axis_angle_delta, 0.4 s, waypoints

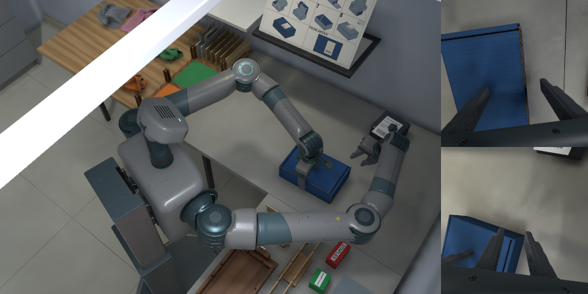R 741 -221 125, 1 46 -89, 37 -83 -42, 39. L 558 -144 85, 11 4 -99, -93 -34 -12, 100. Base. Camera -160 -777 1598, 28 52 -81, 81 -57 -8

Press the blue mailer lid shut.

right position: 0.1 -1.9 1.2; rotation: -0.78 -0.61 0.16 16.0
left position: -0.1 0.0 1.8; rotation: 0.05 0.87 0.50 1.1; gripper: 9.7
base: 0.0 0.0 0.0
